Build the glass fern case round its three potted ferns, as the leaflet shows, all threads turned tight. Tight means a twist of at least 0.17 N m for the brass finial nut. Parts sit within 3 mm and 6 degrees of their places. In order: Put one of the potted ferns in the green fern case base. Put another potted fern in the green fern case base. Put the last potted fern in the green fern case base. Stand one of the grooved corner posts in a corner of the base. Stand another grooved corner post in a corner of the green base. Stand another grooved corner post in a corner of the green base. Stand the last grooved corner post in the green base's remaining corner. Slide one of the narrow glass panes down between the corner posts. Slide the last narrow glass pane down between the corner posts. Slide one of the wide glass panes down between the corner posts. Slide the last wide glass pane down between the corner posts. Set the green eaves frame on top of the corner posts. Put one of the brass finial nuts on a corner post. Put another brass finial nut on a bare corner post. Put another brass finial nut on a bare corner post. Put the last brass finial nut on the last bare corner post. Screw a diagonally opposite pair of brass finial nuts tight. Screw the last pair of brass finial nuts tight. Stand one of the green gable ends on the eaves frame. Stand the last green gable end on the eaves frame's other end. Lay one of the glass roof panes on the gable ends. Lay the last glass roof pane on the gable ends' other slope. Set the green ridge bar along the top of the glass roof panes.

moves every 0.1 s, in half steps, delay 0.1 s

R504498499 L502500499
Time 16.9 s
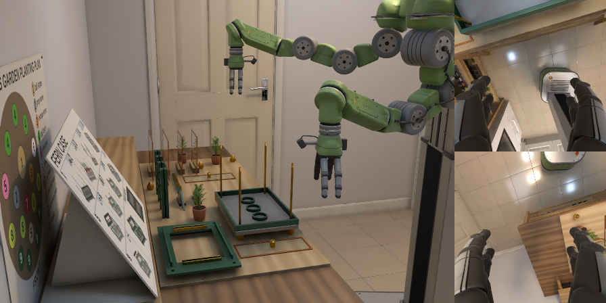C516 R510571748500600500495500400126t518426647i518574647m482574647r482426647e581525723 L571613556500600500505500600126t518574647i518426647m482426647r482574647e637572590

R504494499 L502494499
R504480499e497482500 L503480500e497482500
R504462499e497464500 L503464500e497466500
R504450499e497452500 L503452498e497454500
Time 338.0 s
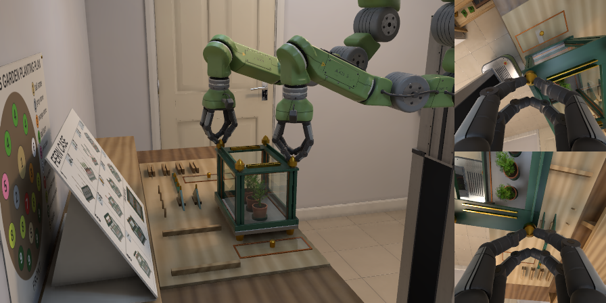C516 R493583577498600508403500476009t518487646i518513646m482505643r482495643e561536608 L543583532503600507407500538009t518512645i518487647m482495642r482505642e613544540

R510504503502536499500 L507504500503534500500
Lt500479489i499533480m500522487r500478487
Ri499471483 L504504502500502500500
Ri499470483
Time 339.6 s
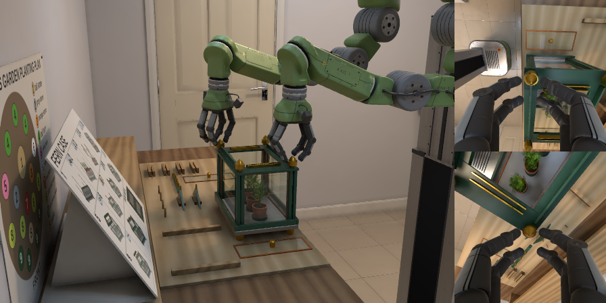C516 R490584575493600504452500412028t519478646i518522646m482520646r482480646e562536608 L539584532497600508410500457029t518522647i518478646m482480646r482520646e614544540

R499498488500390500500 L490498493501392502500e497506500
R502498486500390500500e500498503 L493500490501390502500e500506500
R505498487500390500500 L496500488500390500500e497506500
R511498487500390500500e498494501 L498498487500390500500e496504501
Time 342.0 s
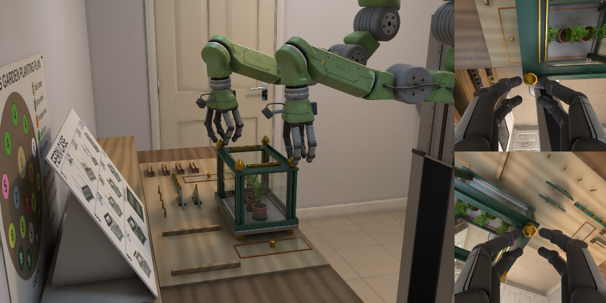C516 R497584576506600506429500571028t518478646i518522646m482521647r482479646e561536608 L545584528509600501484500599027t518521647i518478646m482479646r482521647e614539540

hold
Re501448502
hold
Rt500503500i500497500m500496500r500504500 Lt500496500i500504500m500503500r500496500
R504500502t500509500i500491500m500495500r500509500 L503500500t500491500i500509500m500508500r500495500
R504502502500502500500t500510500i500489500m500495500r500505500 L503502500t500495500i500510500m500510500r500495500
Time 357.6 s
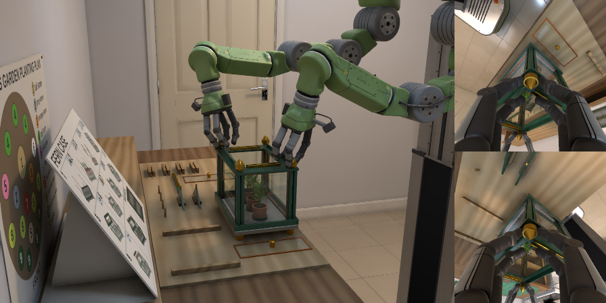C516 R498585570523596483560500580019t519482647i518518647m482513645r482487645e554526612 L538585530477596518440500420019t518518647i518483647m482487645r482513645e623551539

Rt500529483i500460474m500469479r500531479 Lt500470483i500539474m500531478r500469479
R502496503498510501500t500531483i500459474m500472482r500528482 L504498502498506501500t500469483i500541474m500528481r500472482
R500496500498524501500 L502496503498516501500t501468483m500528482
R500496500500532500500 L502496503500524500500
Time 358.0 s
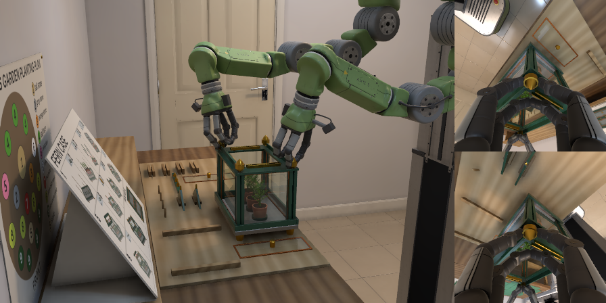C516 R497586570522596481564500577016t519484645i518516646m482505641r482495641e555529613 L538586530477596518437500422016t518517646i518484645m482495640r482505640e623551539

R498496501500534500500 L504496502500526500500t500469483
R498496501500536500500 L505498504500526500500
R500496500501536502500 L505498504500526500500
R498496501501536502500 L505498504500528500500
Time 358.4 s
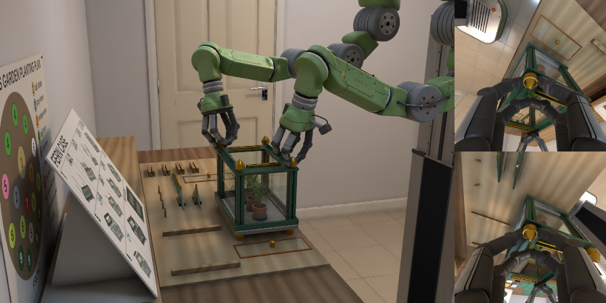C516 R497586569517596476582500557016t519484645i518516646m482505641r482495641e558534614 L538586531481596523423500436016t519516646i518484646m482495641r482505641e620550538

R498496501498536501500 L505498504498528501500
R498496501498536501500 L505498504498526501500
R500496503500534500500 L505498504500526500500
R500496503500534500500 L506498501500526500500
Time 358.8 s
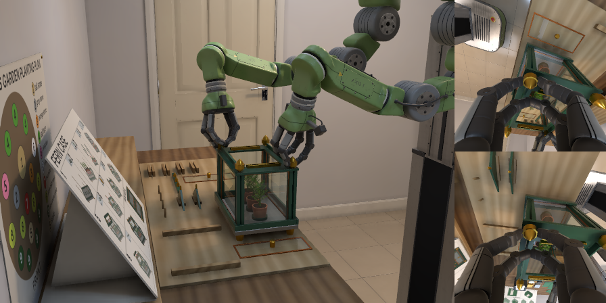C516 R496586569511596472593500537016t518484645i518516646m482505641r482495641e560539615 L539586531485596525413499450016t519516646i518484646m482495641r482505641e619549537

R500496503500536500500 L506498501500526500500t499470484i501542473
R500496503500536500500t500530484i500458473 L507498503500528500500
R500496503500536500500 L506498501498528501500
R500496503500536500500 L506498501498528501500
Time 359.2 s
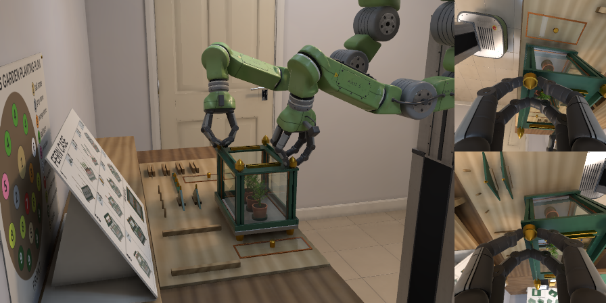C516 R494586569502595470600500508016t518484646i518516645m482505641r482495641e563544616 L540586531491595528404500471016t519516646i518484646m482495641r482505641e616548536

R500496503501536502500 L506498501500526500500
R500496503501536502500 L504498502500526500500
R500496503500536500500 L506498501498528501500
R500496503500536500500 L506498501498528501500
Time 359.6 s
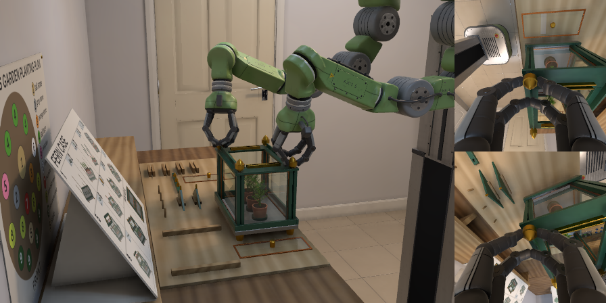C516 R493586569494596471598501482016t517484646i518516645m482505641r482495641e566548616 L540586531497596529401500489016t519515646i518483646m482495641r482505641e614546535

R500496503500536500500 L504498502500528500500t499471484i501542472e486480498
R500496503500536500500 L506498501500528500500i501543472
R500496503500536500500 L506498501500528500500i501543472
R500496503500526500500 L504498502500520500500i502543472
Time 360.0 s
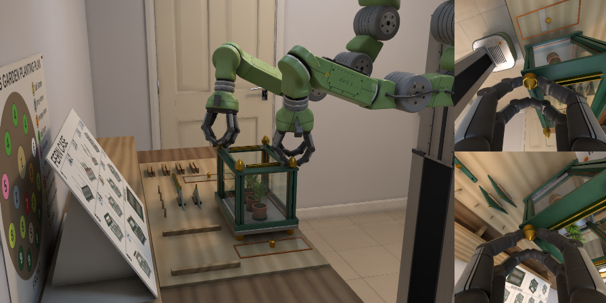C516 R493585569487595473590501457016t517483646i518516645m482505641r482495641e568551616 L541586531502596529400500509016t520515646i518483646m482495641r482505641e612543535

Rt502531483i499459473 Li502543472
Ri499459473 Li502543472
Ri498459473 Li502543471
Ri498459473 Li502543471
Ri498459473 Li502543472
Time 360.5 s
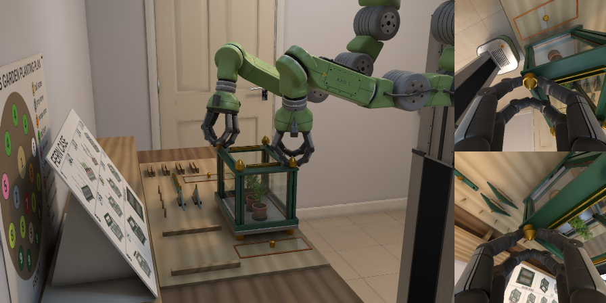C516 R492585569485595474587500450016t517483646i518516645m482505641r482495641e568551616 L541586531504596529401500515016t520515646i518483646m482495641r482505641e611543535

Ri498459473 L503498500i502543472
Ri498459473 Li502543471
Ri498459473 Li503543471
R501494502i498459473 Li503543471
Ri498459473 Lt498471485i503543471
Ri498458473 Li503543471
Ri497458473 Li503543471
Ri497458473 Li503543471
Rt501521490i498470485m500481489r500519489 Lt499480491i502531484m500519489r500481489
Rt500505498i499492498m500495498r500505498 Lt500495498i501508497m500505498r500495498
Rt500499500i500501500m500501500r500499500 Lt500501500i500499500m500499500r500501500
Rt500499500m500501500r500499500 Lt500501500i500499500r500501500
R501498502502502499500t500498500i500501500m500501500r500499500 Lt500502500i500499500m500499500r500501500
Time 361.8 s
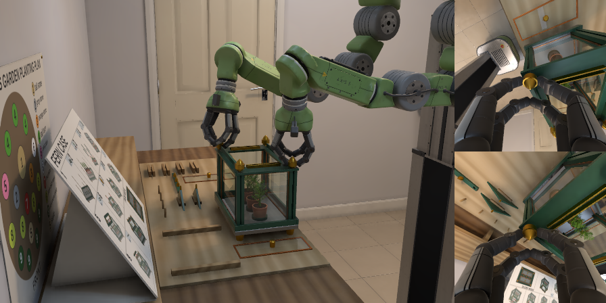C516 R492585569485595474587500450021t517482646i518519647m482507642r482493642e568550616 L541586531504596529401500515021t520517646i518481647m482493642r482507642e611542535

Rt500498500m500501500r500499500 Lt500502500i500499500m500499500r500501500
Rt500495500i500504499m500509501r500491501 Lt499506500i500495500m500491502r500508502
R504500502t501496500i500505499m500512503r500488503 Li500495500m500488503r500512503
Ri500505500m500512503r500488503 Lt499503500i500497500m500488503r500512503
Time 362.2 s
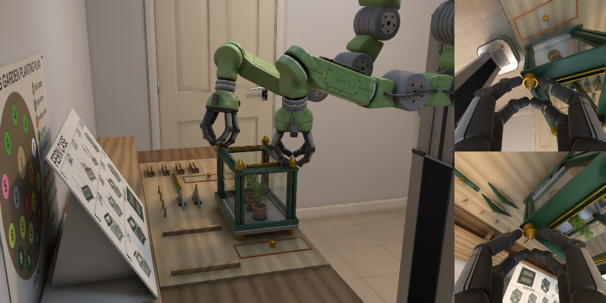C516 R492585569485596475586500449027t517478646i518521646m482512643r482488643e568550616 L541586531504596529401500516028t519522646i518478647m482489643r482511643e611542535

Ri500502501m500509503r500491503 Lm500491503r500509503
Lr500506502
Rm500503501r500497501 Lm500497501
Ri500499500 Lm500498500
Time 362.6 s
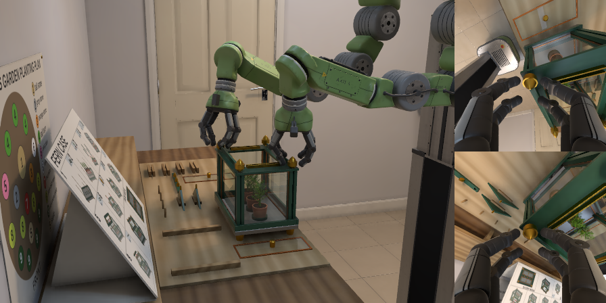C516 R492585569485596475586500449032t518477646i518525647m482522646r482478646e568550616 L541586531504596529401500516032t519523646i518476647m482478646r482523646e611542535

hold
R504492502r500499500 L501492502
R508472504 L496472501
R517460507501490502500 L488458496498490497500
R539470514510460507500 L480468492495454486500
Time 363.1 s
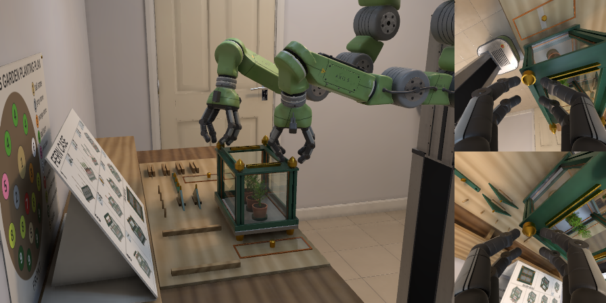C516 R493581570485596475587501450031t518477646i518524647m482523646r482476646e568550616 L540582531504596529401500515032t519523646i518476647m482476646r482523646e611541535

R556486519518430512500m500501500 L475486493491420477500
R556494519523414511500 L477496495490404473500
R549496517521408509500 L479496495491402474500e478484496
R545498515520404508500 L482496496490402475500e479490498
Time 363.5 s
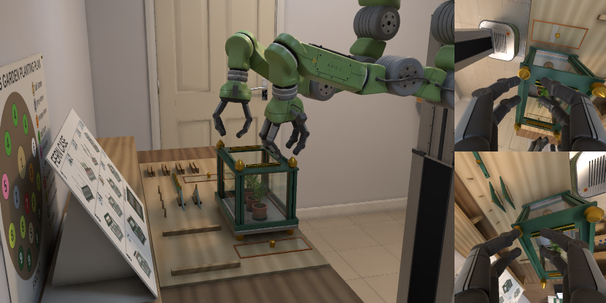C516 R504578574489598481599513509031t518476646i518524647m482524646r482476646e575549617 L534579529505596526416518449032t519523646i518476647m482476646r482523646e605532534

R542498514521402505500 L484498494490402475500e480492499
R539498514518404504500 L485498496490400475500e482496498
R538498512517404503500 L488498496488400476500e482498498
R538498512516404501500 L488496496489402478500e483496500
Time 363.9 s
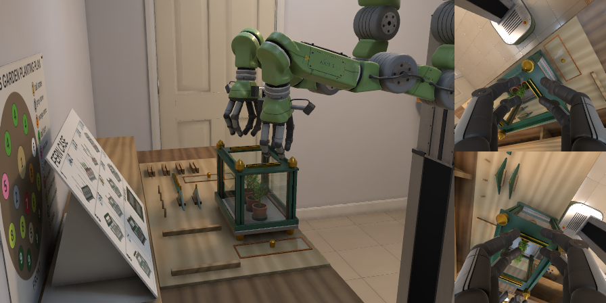C516 R513578577496599490567510574031t518476646i518524647m482524646r482476646e579543618 L530579528506597522477523405032t519523646i518476647m482476646r482523646e601531534

R539496514514404500500 L488498496489400478500e482496498
R540496515510404497500 L486498498489400481500e482498498
R542498514511404495500 L488498496489400481500e483498500
R545498515510404493500 L488496496489400481500e483498500
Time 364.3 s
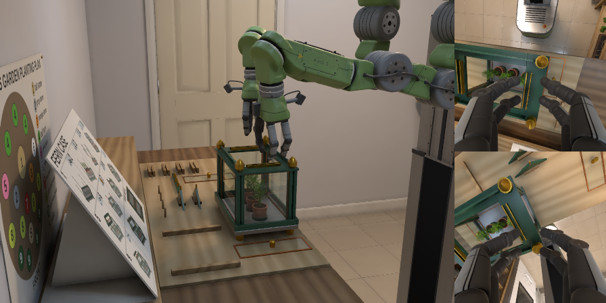C516 R521578580502600498501502600031t518476646i518524647m482524646r482476646e585536619 L527579526506598518551513415032t519523646i518476647m482476646r482523646e598530534

R549500517506408491500 L488498496490400483500e483498500
R549508517504426492500e526488509 L488496496488400484500e483496500
R542516514503450493500e519506506 L489498498488398484500e483498500
R523520508502474496500e508518501 L487496499488398486500
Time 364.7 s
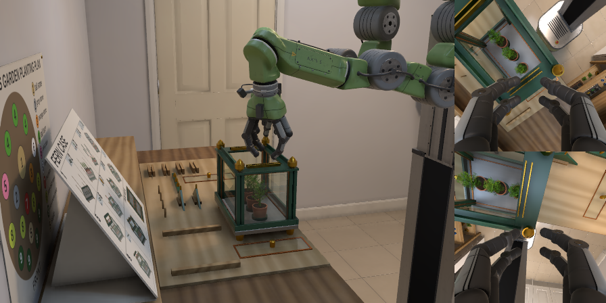C516 R530579583506600504451500587031t518476646i518524647m482524646r482476646e590533620 L524579525507599515594499465032t519523646i518476647m482476646r482523646e595529534

R508520504e499520498 L486498498488400486500
R501512502 L485498496489398488500
R501504502 L485498496487398489500
L488496496487400489500
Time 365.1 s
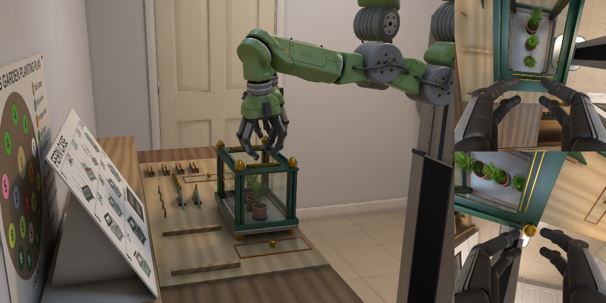C516 R532583583507600505445500584031t518476646i518524647m482524646r482476646e592536621 L520579524507599511587489549032t519523646i518476647m482476646r482523646e592523534

L488496496489400491500
L486496498487398492500
L485496496487398492500
L482496496488398494500
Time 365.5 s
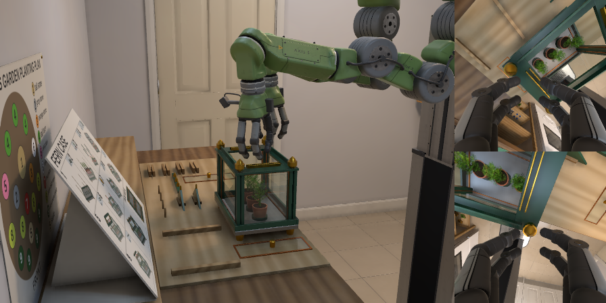C516 R532583583507600505445500584031t518476646i518524647m482524646r482476646e592536621 L517578523508599507528491596032t519523646i518476647m482476646r482523646e588521534

L481500494488402494500
L478506493489412495500
L478514493490428497500
L488520496493460500500
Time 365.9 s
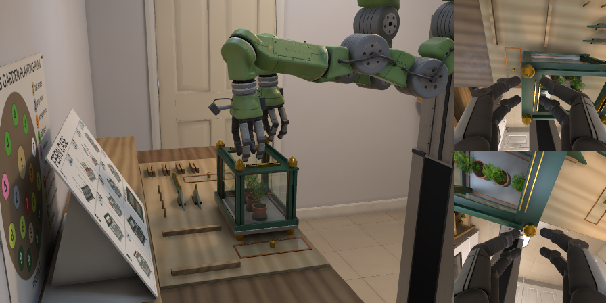C516 R532583583507600505445500584031t518476646i518524647m482524646r482476646e592536621 L511580521508600505463499593032t519523646i518476647m482476646r482523646e583520533

L497520500
L504512502
hold
hold
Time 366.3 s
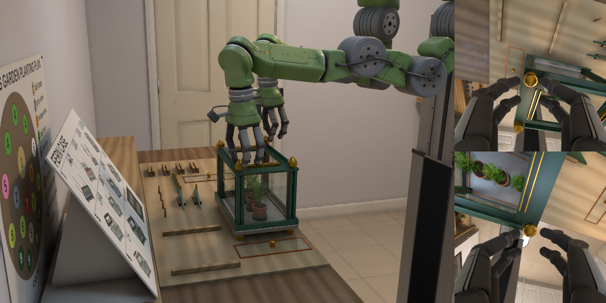C516 R532583583507600505445500584031t518476646i518524647m482524646r482476646e592536621 L511583521508600503458500591032t519523646i518476647m482476646r482523646e582521534

hold
Le490540497
Le490540497
Le490540497
Le490540497
Le490540497
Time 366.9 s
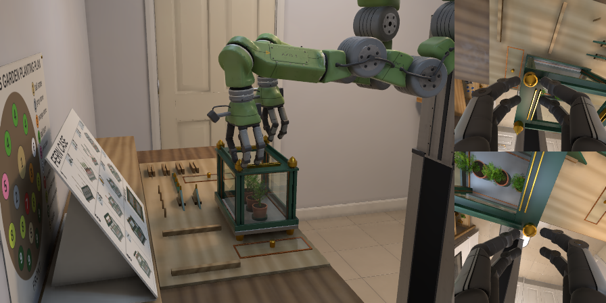C516 R532583583507600505445500584031t518476646i518524647m482524646r482476646e592536621 L511583521507600503459500591032t519523646i518476647m482476646r482523646e583521534

Le490540497
R503500500 Le490540497
Le490540497
R503500500 Le490540497
Le490540497
Le490540497
R503504500 L503502500
hold
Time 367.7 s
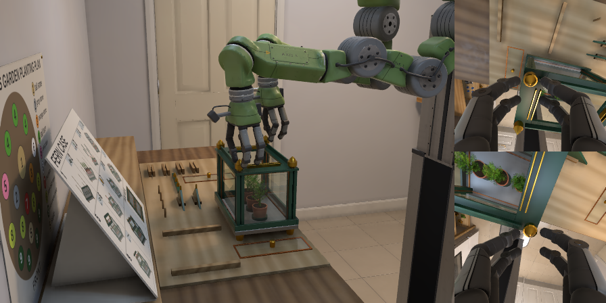C516 R532583583507600505445500584031t518476646i518524647m482524646r482476646e592536621 L511583521507600503459500591032t519523646i518476647m482476646r482523646e583521534

Rt500501500i500499500 Li500501500m500501500r500499500
Rt500506500i500493500m500494500r500506500 L504500502t500494500i500507500m500506500r500494500
R502502503t500511500i500488500m500489500r500511500 L507502503502500499500t500489500i500512500m500512500r500488500
R502502503500502500500t500511500i500489500m500489500r500511500e497500500 L506502501502502499500t500489500i500511500m500511500r500489500e494512499
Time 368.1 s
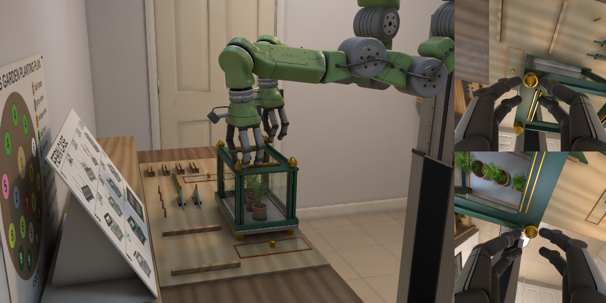C516 R532584583507600505445500584024t518480646i518521647m482521646r482479646e592537621 L511584521507600503459500591025t519520646i518479647m482479646r482520647e583522534

Rt500503498i500493497m500495498r500505498e494500499 Lt500496498i500508497m500507497r500493497e494516499
R504502502502506499500t500515492i500476488m500482490r500518490 L506502501500506500500t500485492i500526487m500520489r500480489
R503502500502510499500t500526485i500462476m500470480r500530480 L504502499500510500500t500473485i500539475m500531479r500468479
R504500499500522500500t500529483i500459473m500469479r500531479 L503498498500522500500t499470483i500541473m500530479r500470479
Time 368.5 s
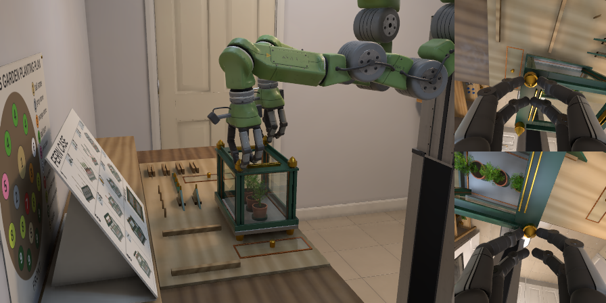C516 R532584583507600505448500586017t518483646i518517646m482506641r482494641e592537621 L511584521508600504462499592018t519517646i518483646m482494642r482505642e582524533

R508504497499538498500t500522488i500466479m500477486r500523486 L505498497500538500500t499469483i500542473m500529481r500471480
R509504491499558498500t501521488m500477486r500523486 L505504497499560498500t500477487i500537476m500528482r500472481
R509504489500578497500i500465478m500476485r500524485 L504506492499580498500r500471481
R505504487500596497500t501522487i500465477r500524484 L502506489502596499500i500538475m500529481
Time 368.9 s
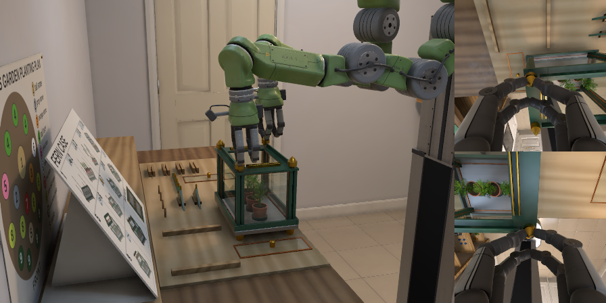C516 R532583582508600501489500599008t518489643i518513644m482505640r482495640e591540621 L511583519508600499504501600007t518511643i518488644m482495641r482505641e582526534

R503506483499606498500e494516499 L499506488502606499500e493510497
R498506484500610500500 L496506488502612499500
R495506486499612498500e500508500 L495506489499614498500
R494506487499614498500 L491506491499614498500
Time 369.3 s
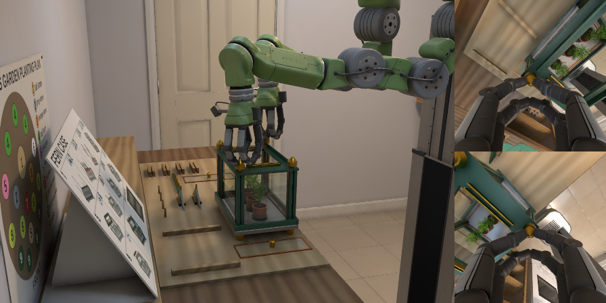C516 R532583578506600495564500577008t518489643i518513644m482505640r482495640e591542621 L510583516505600493575501566007t518511643i518488645m482495641r482505642e582530534

R490506490499614498500 L488506494499614498500
R488506494500614500500e499520498 L488506496500612497500
R488506496500612500500 L487506499500612497500
R488506501500612500500 L485506503500612500500
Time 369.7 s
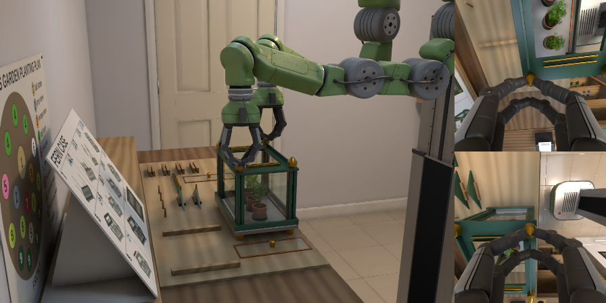C516 R528583577500600492600500504008t519489643i518513645m482505640r482495640e590546620 L506583515499600492599500488008t519511643i518487645m482495642r482505642e582536534

R488506504497614500500 L486506505500612500500
R489506505498614501500e500514500 L487506509499612498500
R491506509500612500500 L489506513497612500500
R494506512500612500500e502504499 L492506516498614501500
